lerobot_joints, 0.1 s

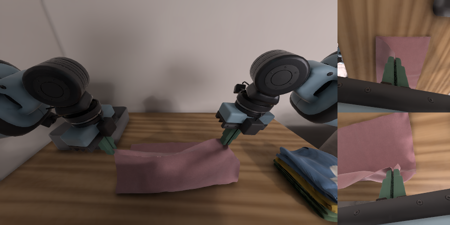R joints 142 45 -84 111 102 -93 64, 504 -174 937, 16 12 -98, 8 -99 -11, 3. L joints 137 45 -78 116 99 -97 154, 480 169 925, 15 -9 -98, 98 -14 16, 2. Torso joints 256. Base. Head 0 30. Camera 249 0 1181, 87 0 -50, 0 -100 0
{"right_j1.pos": 142.2, "right_j2.pos": 44.9, "right_j3.pos": -83.5, "right_j4.pos": 110.7, "right_j5.pos": 101.6, "right_j6.pos": -92.6, "right_j7.pos": 63.7, "right_grip.pos": 2, "left_j1.pos": 136.8, "left_j2.pos": 44.5, "left_j3.pos": -77.6, "left_j4.pos": 116.0, "left_j5.pos": 98.9, "left_j6.pos": -96.8, "left_j7.pos": 154.3, "left_grip.pos": 2, "t1.pos": 256.0, "forward.pos": 0.0, "left.pos": 0.0, "turn_left.pos": 0.0, "pan.pos": 0.0, "tilt.pos": 30.0}

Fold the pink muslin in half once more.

{"right_j1.pos": 141.0, "right_j2.pos": 42.2, "right_j3.pos": -84.6, "right_j4.pos": 105.2, "right_j5.pos": 100.1, "right_j6.pos": -93.0, "right_j7.pos": 61.3, "right_grip.pos": 2, "left_j1.pos": 136.2, "left_j2.pos": 42.6, "left_j3.pos": -79.8, "left_j4.pos": 109.8, "left_j5.pos": 98.3, "left_j6.pos": -96.5, "left_j7.pos": 151.4, "left_grip.pos": 0, "t1.pos": 257.0, "forward.pos": 0.0, "left.pos": 0.1, "turn_left.pos": 0.0, "pan.pos": 0.0, "tilt.pos": 30.0}
